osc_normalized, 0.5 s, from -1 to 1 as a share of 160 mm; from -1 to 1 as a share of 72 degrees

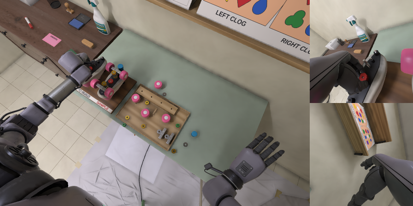R 444 -255 299, 75 -49 -44, 58 16 80, 96, tips 15 -12 123, 26 105 124, 5 106 125, -16 106 122, -40 102 103. L 423 611 137, 0 -1 -100, -64 -77 0, 17, tips 15 -28 124, 22 -61 125, 5 -59 125, -12 -42 57, -27 -39 52. Base. Head 33 69. Camera 207 31 869, 30 20 -93, 54 -84 0

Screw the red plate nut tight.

[0.000, 0.000, 0.000, 0.000, 0.000, 0.000, -1.00, 0.000, 0.000, 0.000, 0.000, 0.000, 0.000, 0.000, 0.000, 0.000, 0.000, 0.000, 0.000, 0.000, 0.000, 0.000, 0.002, 0.002, -0.001, -0.001, -0.003, -0.119, 0.96, -0.003, 0.030, 0.017, 0.000, -0.013, 0.006, 0.000, -0.013, 0.010, -0.001, -0.006, -0.005, -0.001, -0.006, -0.005, 0.000, 0.000, 0.000, 0.000, 0.000]
